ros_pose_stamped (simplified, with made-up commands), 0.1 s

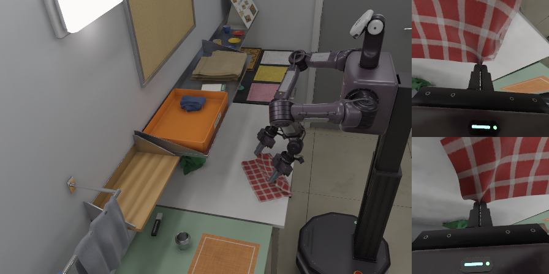R 514 -4 89, 47 25 -85, -49 87 0, 2. L 410 187 88, 46 26 -85, -49 87 0, 2. Base. Camera 258 1483 1324, 27 -76 -59, -96 -28 -8
right_pose: {position: {x: 0.5142, y: -0.0036, z: 0.0894}, orientation: {x: -0.242, y: 0.930, z: 0.067, w: 0.268}}
right_gripper: {position: 0.0019}
left_pose: {position: {x: 0.4097, y: 0.1866, z: 0.0880}, orientation: {x: -0.241, y: 0.931, z: 0.071, w: 0.265}}
left_gripper: {position: 0.0020}
base: {forward: 0.0000, left: 0.0000, turn_left: 0.000}

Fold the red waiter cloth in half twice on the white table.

right_pose: {position: {x: 0.5291, y: 0.0046, z: 0.0741}, orientation: {x: -0.241, y: 0.932, z: 0.067, w: 0.262}}
right_gripper: {position: 0.0003}
left_pose: {position: {x: 0.4244, y: 0.1939, z: 0.0727}, orientation: {x: -0.242, y: 0.932, z: 0.069, w: 0.261}}
left_gripper: {position: 0.0007}
base: {forward: 0.0001, left: 0.0000, turn_left: 0.000}
